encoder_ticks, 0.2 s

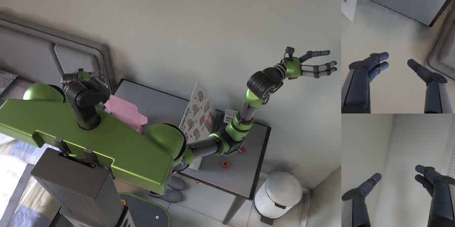R joints 37 52 122 3 -77 61, 527 -641 882, 28 -87 39, -94 -18 28, 74, tips 0 -46 146, 12 45 147, -12 45 146. L joints 26 0 138 0 -89 -89, 533 335 389, 80 -33 -50, 10 90 -43, 40, tips 0 29 145, 12 -28 147, -12 -28 146. Torso joints 686. Base. Camera -331 -396 1633, 51 19 -84, 36 -93 1
2469,2642,3435,2082,1171,2747,74,0,-46,146,12,45,147,-12,45,146,2339,2044,3622,2050,1032,1031,40,0,29,145,12,-28,147,-12,-28,146,686,0,0,2048

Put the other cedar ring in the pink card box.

2475,2636,3434,2087,1165,2764,74,0,-46,146,12,45,147,-12,45,146,2339,2044,3621,2050,1033,1031,40,0,29,145,12,-27,147,-12,-28,146,686,0,0,2048
